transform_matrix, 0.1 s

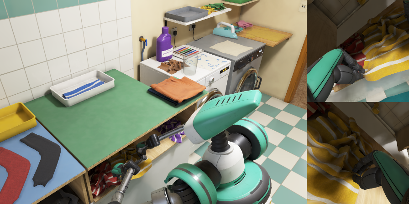R 670 -60 578, 0 0 -100, 100 0 0, 0, tips 15 40 123, 23 54 125, 6 54 125, -10 42 56, -22 42 51. L 588 165 630, 9 -1 -100, -100 -5 -9, 0, tips 13 -39 126, 24 -47 125, 4 -50 125, -10 -43 56, -22 -42 51. Base. Camera -230 716 1791, 59 -58 -55, -70 -72 0
right matrix: -0.001 1.000 0.004 0.670 1.000 0.001 -0.004 -0.060 -0.004 0.004 -1.000 0.578; gripper: 0.000; thumb: 0.015 0.040 0.123; index: 0.023 0.054 0.125; middle: 0.006 0.054 0.125; ring: -0.010 0.042 0.056; little: -0.022 0.042 0.051
left matrix: 0.047 -0.995 0.087 0.588 -0.999 -0.048 -0.010 0.165 0.014 -0.086 -0.996 0.630; gripper: 0.000; thumb: 0.013 -0.039 0.126; index: 0.024 -0.047 0.125; middle: 0.004 -0.050 0.125; ring: -0.010 -0.043 0.056; little: -0.022 -0.042 0.051
base: 0.000 0.000 0.000

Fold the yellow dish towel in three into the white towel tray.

right matrix: 0.007 1.000 -0.001 0.667 1.000 -0.007 -0.010 -0.072 -0.010 0.000 -1.000 0.581; thumb: 0.017 0.056 0.117; index: 0.022 0.046 0.122; middle: 0.005 0.046 0.121
left matrix: 0.047 -0.995 0.087 0.578 -0.999 -0.048 -0.009 0.157 0.013 -0.086 -0.996 0.622; thumb: 0.017 -0.065 0.116; index: 0.020 -0.037 0.120; middle: 0.006 -0.041 0.120; ring: -0.010 -0.043 0.055; little: -0.021 -0.042 0.051
